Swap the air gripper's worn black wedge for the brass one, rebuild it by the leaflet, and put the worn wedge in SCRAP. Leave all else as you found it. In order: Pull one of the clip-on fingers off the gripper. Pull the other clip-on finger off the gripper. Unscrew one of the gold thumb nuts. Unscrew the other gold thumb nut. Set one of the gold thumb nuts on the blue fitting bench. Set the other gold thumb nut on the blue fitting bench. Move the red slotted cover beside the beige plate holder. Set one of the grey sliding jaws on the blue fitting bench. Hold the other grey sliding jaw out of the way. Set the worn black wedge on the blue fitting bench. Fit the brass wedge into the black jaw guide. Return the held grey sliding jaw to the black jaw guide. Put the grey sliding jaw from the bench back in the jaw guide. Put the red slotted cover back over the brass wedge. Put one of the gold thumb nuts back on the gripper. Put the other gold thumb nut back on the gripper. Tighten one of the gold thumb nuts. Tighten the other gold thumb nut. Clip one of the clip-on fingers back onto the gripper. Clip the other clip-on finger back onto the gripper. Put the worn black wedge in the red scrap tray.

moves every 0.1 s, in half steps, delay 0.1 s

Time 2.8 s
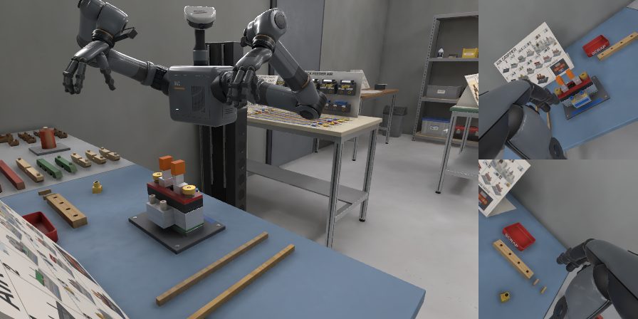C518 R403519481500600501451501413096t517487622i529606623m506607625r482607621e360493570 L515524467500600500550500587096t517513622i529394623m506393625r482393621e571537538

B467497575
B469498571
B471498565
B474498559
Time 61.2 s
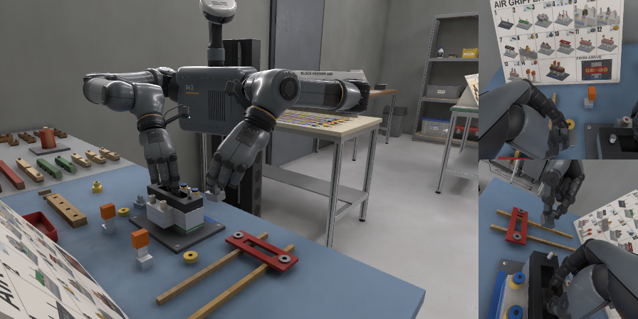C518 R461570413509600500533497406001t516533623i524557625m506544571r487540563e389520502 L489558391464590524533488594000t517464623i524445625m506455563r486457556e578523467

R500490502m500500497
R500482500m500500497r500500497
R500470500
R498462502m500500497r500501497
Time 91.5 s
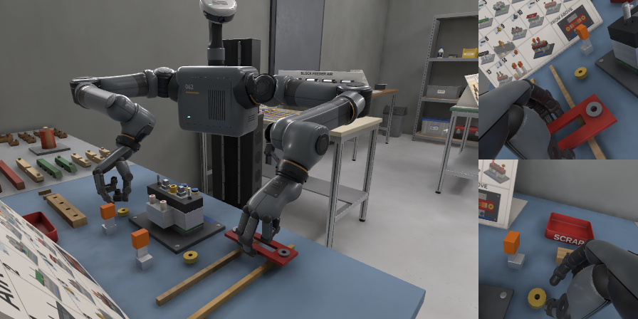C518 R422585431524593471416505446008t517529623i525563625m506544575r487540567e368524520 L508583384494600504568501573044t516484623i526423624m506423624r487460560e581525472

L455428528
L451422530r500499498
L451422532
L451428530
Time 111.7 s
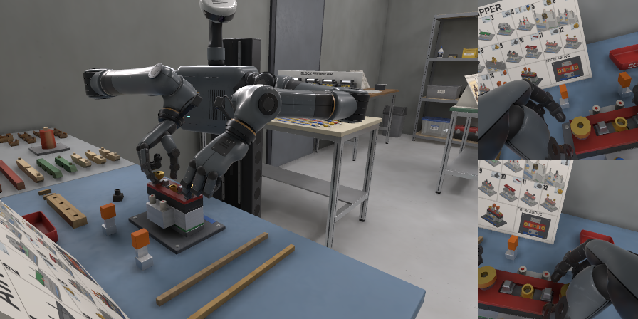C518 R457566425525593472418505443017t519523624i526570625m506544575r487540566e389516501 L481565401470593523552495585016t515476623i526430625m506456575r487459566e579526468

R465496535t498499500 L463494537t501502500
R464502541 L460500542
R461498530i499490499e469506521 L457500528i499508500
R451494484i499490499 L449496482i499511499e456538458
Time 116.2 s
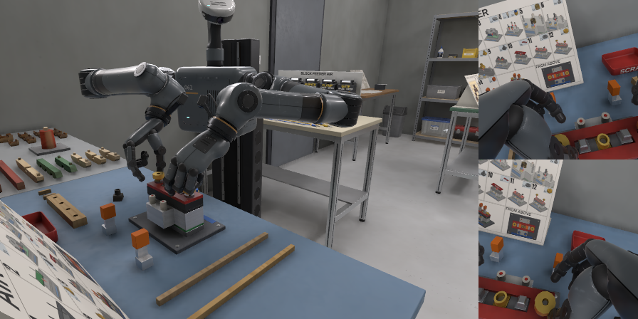C518 R449565423525593472418505443025t509516623i526570625m506544575r487540566e388517502 L472564399471593523553495585027t520487624i526430625m506456575r487459566e572532462

R551508534t509509500 L553506532t497488499
R516498551t502503500 L514498551t500496500
R476492541t498500500 L474490543t501500500
R461500536500502500500 L461498536t501502500
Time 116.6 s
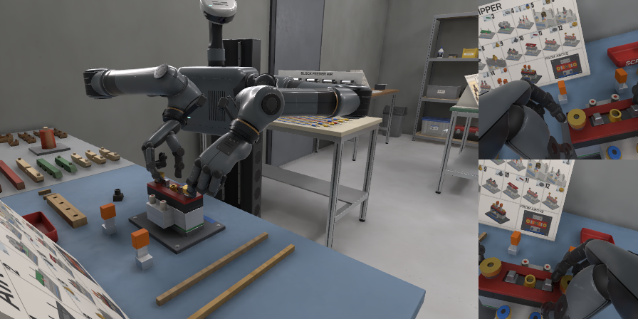C518 R456565427525593471418504442020t520524624i526576626m506544575r487540566e387516502 L480565403471593522551496586017t516475623i526428625m506456575r487459566e579526468

R464502539i499492499 L456502540
R456498510i499490499 L450498510i499510498
R453494464e486512509 L453494464i499509498
R486502449i500499500e510512492 L484502451i500502499
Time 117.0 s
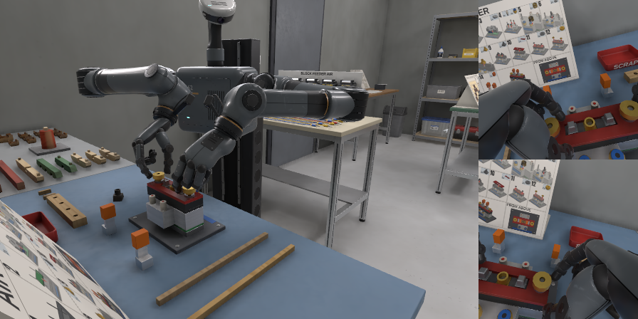C518 R446565430525592471418504443017t517523623i526569625m506544575r487540566e381517507 L469564406471593522552496585017t516477623i526430625m506456575r487459566e572532462

R522508459i500502500e531500479 L522508461i500499500
R537500465e539498476 L539502466i500498501e508494506
R540500460t509501501e541506474 L543502462e506492504
R550504488t511505501 L554504488t495491499e531468527
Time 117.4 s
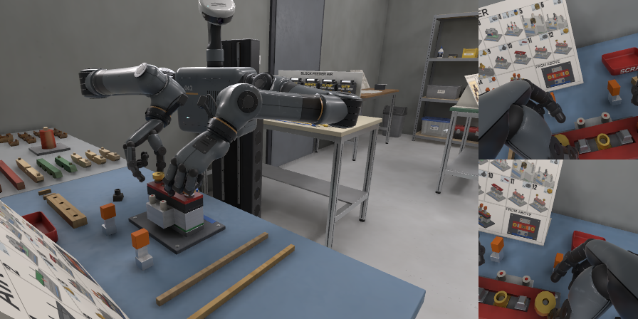C518 R449565423525593472418505443025t509516623i526570625m506544575r487540566e388517503 L472564399471593523553495585027t520486624i526430625m506456575r487459566e572531462

R551508534t509509500 L553506532t497488499
R516498551t501503500 L514498551t499496500
R476492541t498501500 L472492543t501500500
R461500536t497499500 L459498534
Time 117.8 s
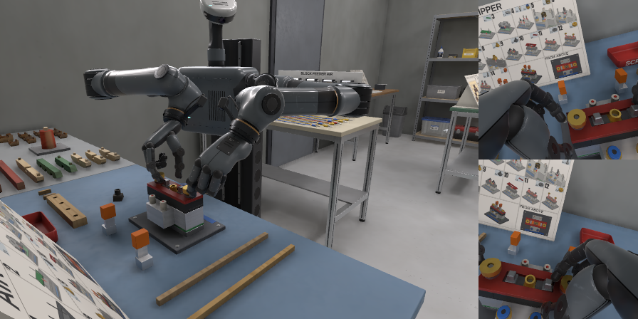C518 R456565427525592471418504443020t519523624i526576626m506544575r487540566e387517502 L480565403470593522551496586017t515476623i526428625m506456575r487459566e579525468

R464504539i499492499 L456500540t501502500
R454498510i499490499 L452498510i499510499
R453494464i500492499 L453496464i499509499
R486502449i500499500 L484502451i500502500
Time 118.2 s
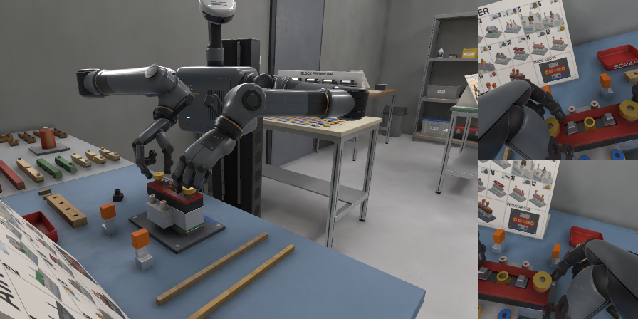C518 R446565430525592471418504443018t517522624i526569625m506544575r487540566e381517507 L469564406471593522552496585018t517477623i526430625m506456575r487459566e572531462

R522506459 L522508461i500499500
R537498467i500502500 L539500466
R540500460498500500500t509502500 L542500460t495495499
R550504490t511507500i500501500 L554504490t495490499
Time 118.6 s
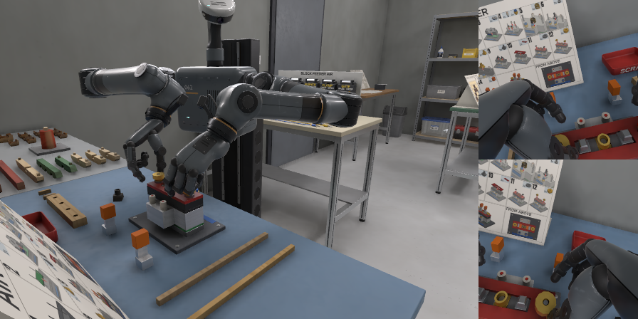C518 R449565423525593472418505443025t510515624i526569625m506544575r487540566e388517502 L472565399471593523553495585027t520487624i526430625m506456575r487459566e572531462

R549506534t508509499 L553504534t497487499
R516498551t501503500e494504502 L514498551t500496500
R476494541t498500500 L472492541t501500500
R461500536 L459498534t501502500e494500492
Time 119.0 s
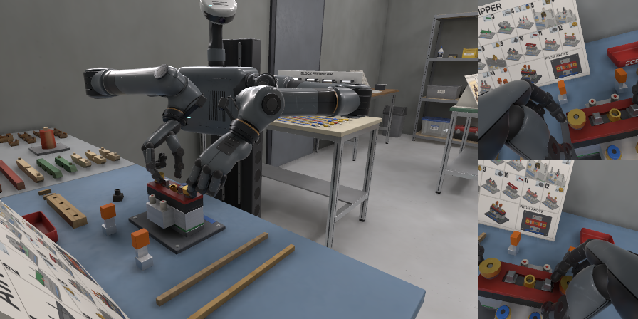C518 R456565427525592471418504442020t519524623i526576626m506544575r487540566e387517502 L480565403470593522551496586017t516475623i526428625m506456575r487459566e579526468

R464502539502502500500i499492499 L456500542e494502494
R454498510i499490499e473502519 L450498512i499509499e473530473
R451494466i499492499 L451496466i499509499
R484502449i500499500 L484502449i500502500
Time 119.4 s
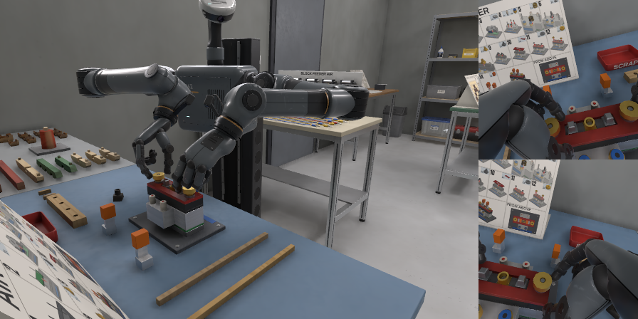C518 R446565430524593471418504444017t517523623i526569625m506544575r487540566e381517507 L470565406471593522552496585017t516477623i526430625m506456575r487459566e572531462

R522504459i500502500 L522506459i500499500
R539500466498498500500 L539502466
R540500458t509499501 L540500460
R543504472 L545502472t492493499
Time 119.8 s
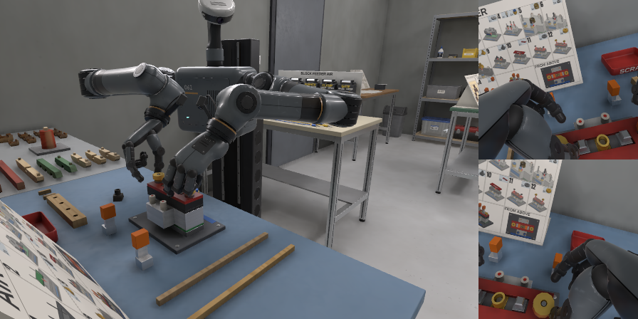C518 R447565423525593472418505443022t505519622i526570625m506544575r487540566e387517503 L470565400471593523553495585025t524485624i526430625m506456575r487459566e571532461

R540508498t516508501 L548506496t492488499
R513508523t510508500 L515506521t493487498
R479496537t501502500 L475496535t499497499
R469494527500502498500t497500500 L467492527t501501500
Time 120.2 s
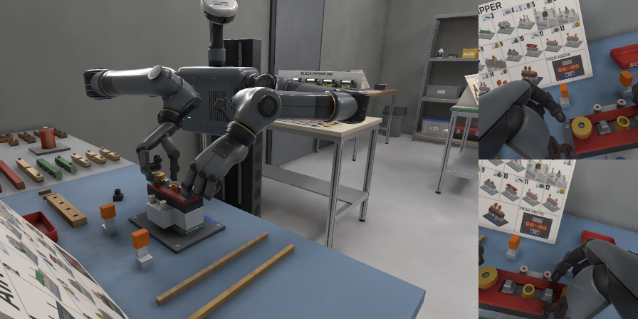C518 R454566423524593472418504442017t521523624i526570625m506544575r487540566e387517502 L478566400470593523552496586015t515475623i526430625m506456575r487459566e576529465

R482500511 L480498511
R498504498
R506502496 L506504496t501501500
R504496500t500498500i500501500 L504496500t500502500i500498500
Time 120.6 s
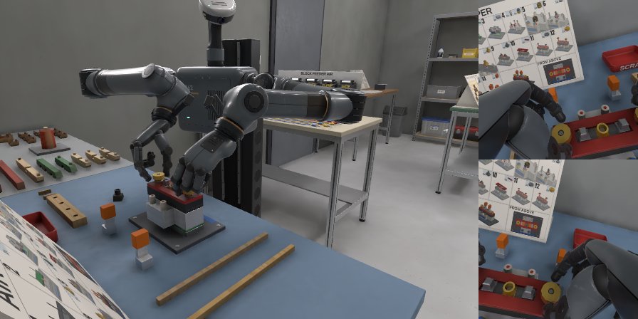C518 R450566425525593472418505443018t517523623i526570625m506544575r487540566e385517504 L473566402471593523552495585017t516477623i526430625m506456575r487459566e575529464

R500484502 L502482502
R500472500i500501500 L500472500t500502500
R498470498 L500470498
R494476496 L498474490
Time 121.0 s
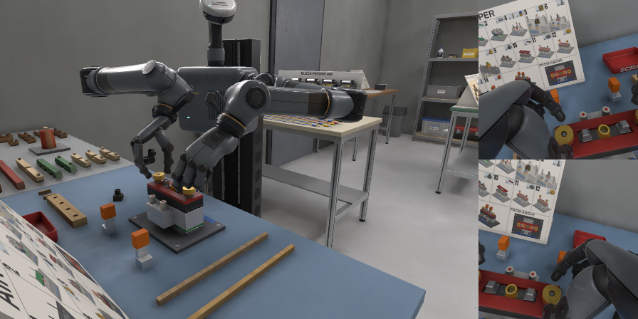C518 R450562426525593472418505443020t517521624i526571625m506544575r487540566e385515504 L474561402471593523552496585020t516479623i526428625m506456575r487459566e575528464

R474486489498498498500 L491484470504502502500
R453494482496496496500 L482494451506502504500
R435508473496496492500 L473510431506502506500
R427522469494496492500 L471526421506504508500
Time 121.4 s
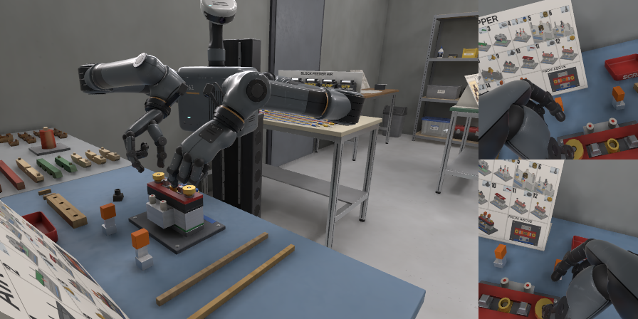C518 R444559423527592471419505442020t517521624i526571625m506544575r487540566e380515508 L471559394469592526553494584020t516479623i526428625m506456575r487459566e567532458

R427538469494498492500 L471540421506504508500
R431550471496498492500 L473550425506502506500
R433554473496496492500 L475554429506500506500
R437552475494496494500e475538527 L477552435504502506500
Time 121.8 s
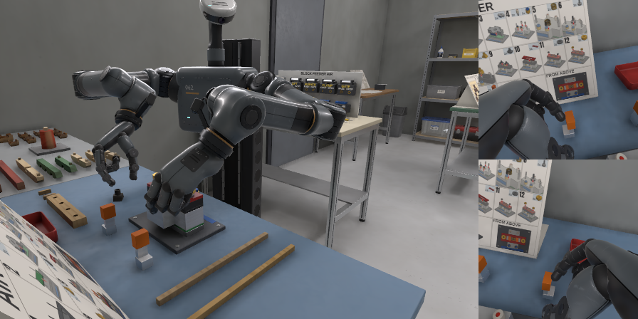C518 R428568416533589468420508440020t517521624i526571625m506544575r487540566e372522515 L465568378466588532556492583020t516479623i526428625m506456575r487459566e550539450

R451540482496498496500 L482540451502502504500e441508480
R469526487498500496500 L489528466502500502500e459496488
R486510495498500498500 L497512482e480496495
hold
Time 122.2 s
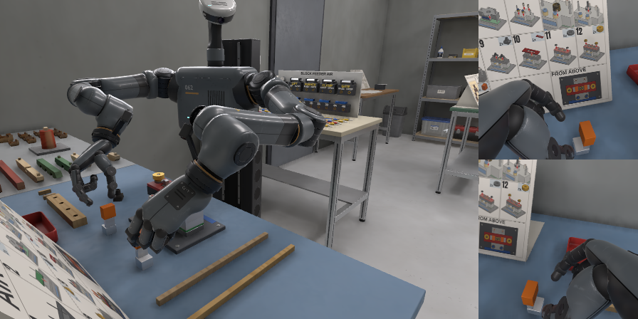C518 R419576412537587467422509438020t517521624i526571625m506544575r487540566e370526517 L461575368464586536557490581020t516479623i526428625m506456575r487459566e540540447

hold
hold
hold
hold
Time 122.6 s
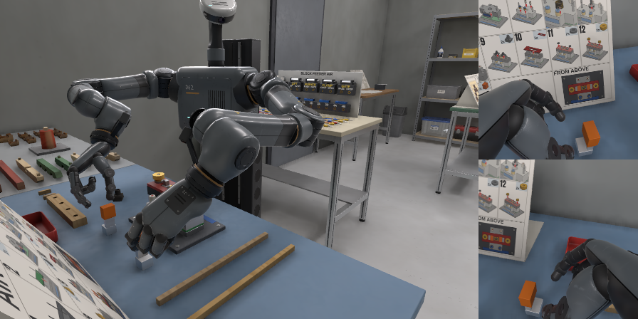C518 R419576412537587466422509438020t517521624i526571625m506544575r487540566e370526517 L461575368464586535557491582020t516479623i526428625m506456575r487459566e541540447

hold
R500498502
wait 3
R508496496500504500500 L492496508500498500500
R514496489500508500500 L485494515500494500500
R514510491500508500500 L487508515
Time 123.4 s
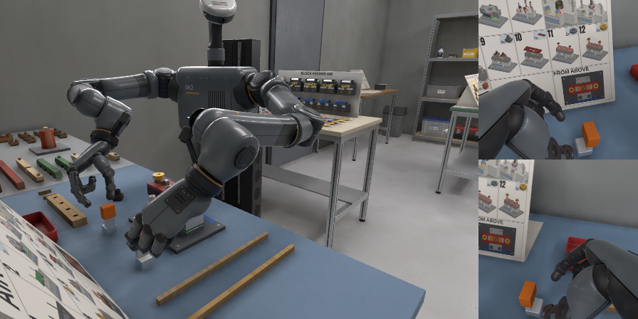C518 R420575411536587465421509440020t517521624i526571625m506544575r487540566e371525516 L460575369463586534556491582020t516479623i526428625m506456575r487459566e542540447

R510528494 L492528510500496500500
R508546494498502500500 L492548508
R510556492 L490556508
R510548492 L490548510
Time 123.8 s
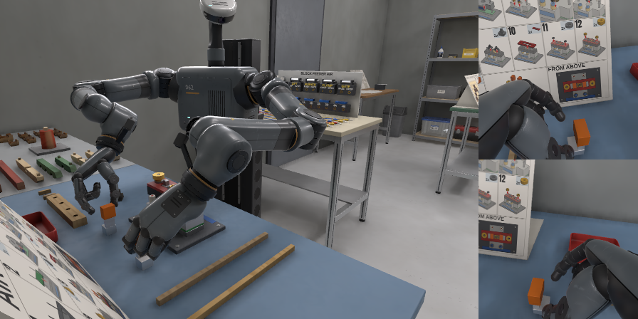C518 R422583410535586464419509442020t517521624i526571625m506544575r487540566e374529514 L458582371462586533554491584020t516479623i526428625m506456575r487459566e542544449

R512534492 L490534512
R510524494 L492524512
R508518494 L492518510
R504510496
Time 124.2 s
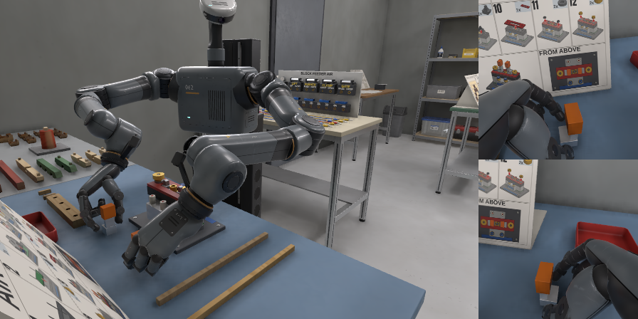C518 R424590408535586464419509442020t517521624i526571625m506544575r487540566e377532512 L456589374462586533554491584020t516479623i526428625m506456575r487459566e542547450

hold
L500500500
hold
Rt500503500i500498500 Lt501497500i500502500
R502498502502500500500t500505500i500496500 Lt500495500i499505500
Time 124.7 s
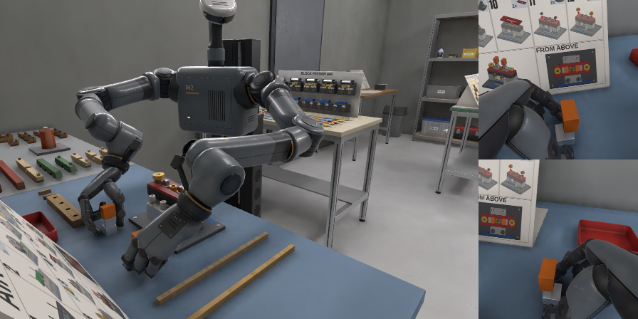C518 R425591407535586464419508442020t517521624i526571625m506544575r487540566e377532511 L456590374462586533554491584020t517479623i526428625m506456575r487459566e542547450

R502496502t500505500 L500498502
Rt500504500i500496500 L500498502500500498500t500496500i500505500
R500498500500502498500t500504500i500496500 Lt500497500i499505500
Rt500504500i500496500 Lt500497500i499505500
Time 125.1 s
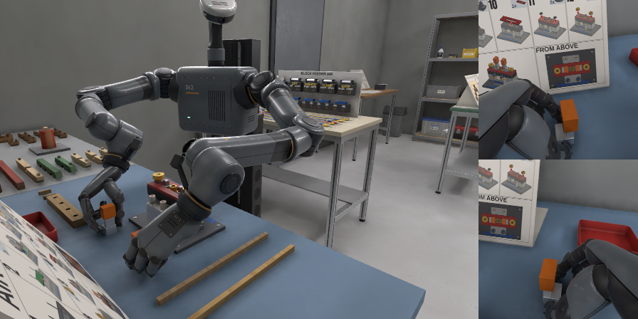C518 R425590408535587464418509443012t517527624i525566625m506544575r487540566e377532511 L456590374463587533554491584012t517474623i525434625m506456575r487459566e542547450

R500500502500500500500t500504500i500496500 Lt500497500i500505500
Rt500503499i500497499 Li500504499
Rt501512497i499487496m500500497r500500498 Lt501487496i499513495m500500498r500500498
Rt502521492i498478491r500500497 Lt502478493i498521491m500500497r500500497
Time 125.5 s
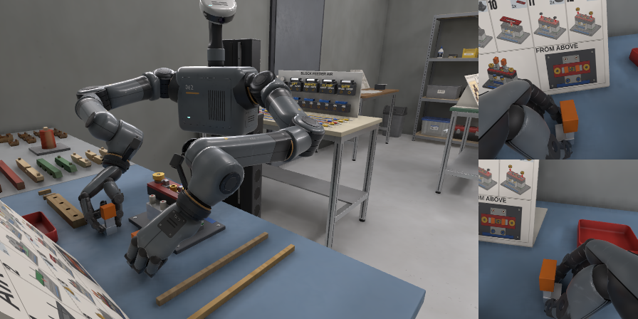C518 R425590408535587464418509443009t517529623i525564625m506544575r487540566e377532511 L456590374463587533554491584009t516473624i525437625m506456575r487459566e542547450

Rt503524491i498476490m500500497 Lt503475491i498523490
R500500500t504525491i498476490m500500497r500500497 Lt504475492i498524490m500500497r500500497
Rm500500497r500500497 Lt506476492m500500497r500500497
R500498500t506523492m500500497 L500498500m500500497
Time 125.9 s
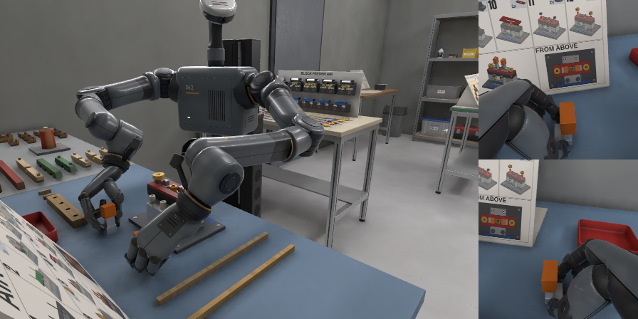C518 R425590408535586464418509443007t514531623i525563624m506544570r487540562e377532511 L456590374463587533554491584007t514471623i525438624m506456571r487459562e542547450

R502486500m500500497r500500497 L502484502m500500497r500500497
R508468502 L504468508
R522448511500502500500t507524492m500500497r500501497 L509450526500498500500m500500497r500499497
R539438518e506480492 L516436541500496500500
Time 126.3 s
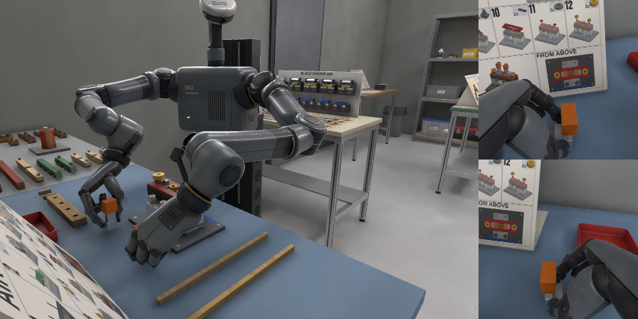C518 R427584409535587464418510443007t514530623i525563624m506544567r487541559e377529511 L456584376463587533553490584007t514471623i525438625m506456567r487459559e546545450

R551428522500504500500m500500497r500501498 L520426553500496500500t507475491m500500497r500499498
R557424524 L522422559502496498500
R559422524502504500500 L522422561502496498500e557456518
R555426524502506500500t507524492m500501499r500501499 L520424559502496500500t508476491i498524489m500499498r500499499e551456518
